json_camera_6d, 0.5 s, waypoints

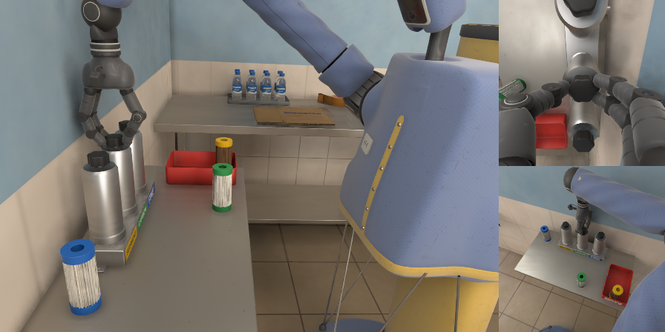R -310 -70 852, -4 92 39, -100 -5 1, 32, tips 0 -29 178, 15 26 179, -15 26 179. Base. Camera 511, 5 -92 -39
{"arm": {"position": [-0.310, -0.070, 0.852], "rotation": [-0.029, 0.387, -0.922, -0.999, -0.050, 0.011], "gripper": 0.032, "thumb": [0.000, -0.029, 0.178], "index": [0.015, 0.026, 0.179], "middle": [-0.015, 0.026, 0.179]}, "base": [0.000, 0.000, 0.000]}

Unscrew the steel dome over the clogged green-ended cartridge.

{"arm": {"position": [-0.311, -0.070, 0.853], "rotation": [0.044, 0.389, -0.920, -0.998, -0.020, -0.057], "gripper": 0.015, "thumb": [0.000, 0.002, 0.164], "index": [0.015, 0.005, 0.170], "middle": [-0.015, 0.003, 0.169]}, "base": [0.000, 0.000, 0.000]}
